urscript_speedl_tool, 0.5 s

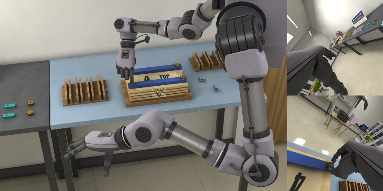R -88 1145 1693, 1 100 0, -13 1 -99, 8, tips 14 31 124, 22 63 126, 5 44 75, -11 40 66, -27 38 60. L -185 954 987, -44 89 -14, 85 36 -38, 96, tips 15 12 123, 26 -105 124, 5 -106 125, -16 -106 122, -40 -102 103. Base. Camera 1264, -2 59 81, 100 3 0

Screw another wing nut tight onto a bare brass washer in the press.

speedl(in_tool([0.001, -0.007, 0.001, 0.00, 0.00, 1.86]), a=5) # right
rq_move(239) # right
set_thumb([0.002, 0.001, 0.001]) # right
set_index([0.000, 0.000, 0.000]) # right
set_middle([0.000, 0.000, 0.000]) # right
set_ring([0.000, 0.000, 0.000]) # right
set_little([0.000, 0.000, 0.000]) # right
speedl(in_tool([0.000, 0.000, 0.000, 0.00, 0.00, 0.00]), a=5) # left
rq_move(0) # left
set_thumb([0.000, 0.000, 0.000]) # left
set_index([0.000, 0.000, 0.000]) # left
set_middle([0.000, 0.000, 0.000]) # left
set_ring([0.000, 0.000, 0.000]) # left
set_little([0.000, 0.000, 0.000]) # left
set_base([0.000, 0.000, 0.000])
